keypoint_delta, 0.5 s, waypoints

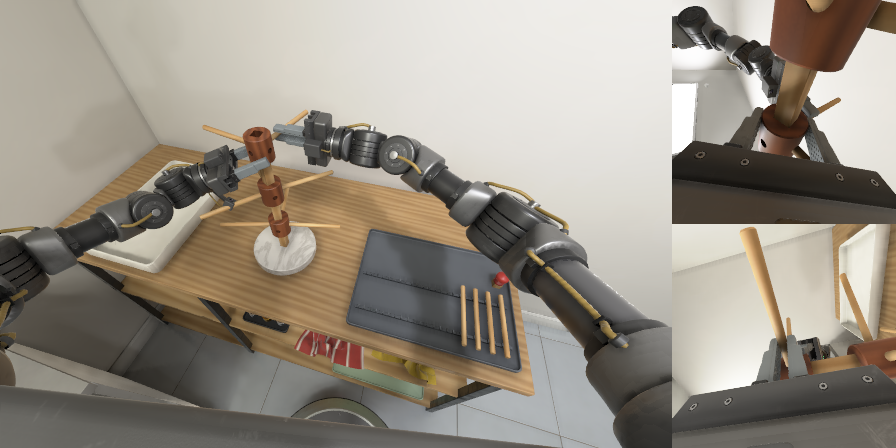R -129 334 553, -95 0 30, 0 100 1, 11. L -166 354 498, 93 -28 23, -24 -1 97, 57. Base. Camera 728, 0 77 64, 100 0 0

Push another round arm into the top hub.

R500503500501483502499514499 L499503501504503491499502510 B500500500
